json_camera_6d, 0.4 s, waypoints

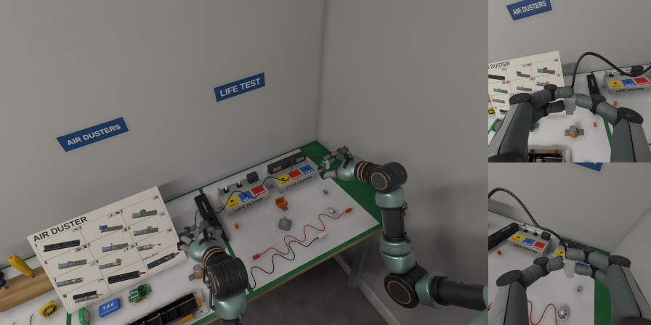R 272 -4 943, -47 -18 86, 69 -68 23, 6, tips 0 -15 130, 12 3 131, -12 13 130. L -141 191 792, -45 -23 86, 89 -18 42, 6, tips 0 15 130, 12 -3 131, -12 -13 131. Base. Camera 1731, -12 -75 -65
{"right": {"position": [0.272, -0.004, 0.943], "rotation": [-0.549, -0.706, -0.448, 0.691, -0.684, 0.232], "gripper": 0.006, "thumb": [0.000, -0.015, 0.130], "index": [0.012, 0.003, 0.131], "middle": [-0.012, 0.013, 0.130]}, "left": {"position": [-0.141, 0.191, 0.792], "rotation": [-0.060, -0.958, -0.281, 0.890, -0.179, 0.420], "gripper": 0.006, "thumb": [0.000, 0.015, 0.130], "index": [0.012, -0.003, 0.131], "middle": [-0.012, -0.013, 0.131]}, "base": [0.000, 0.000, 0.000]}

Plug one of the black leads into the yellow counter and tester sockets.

{"right": {"position": [0.271, -0.004, 0.946], "rotation": [-0.549, -0.707, -0.446, 0.691, -0.684, 0.234], "gripper": 0.000, "thumb": [0.000, 0.001, 0.120], "index": [0.012, -0.009, 0.124], "middle": [-0.012, 0.002, 0.125]}, "left": {"position": [-0.141, 0.191, 0.795], "rotation": [-0.061, -0.958, -0.279, 0.890, -0.179, 0.420], "gripper": 0.000, "thumb": [0.000, 0.004, 0.124], "index": [0.012, 0.006, 0.126], "middle": [-0.012, -0.003, 0.126]}, "base": [0.002, 0.000, 0.000]}
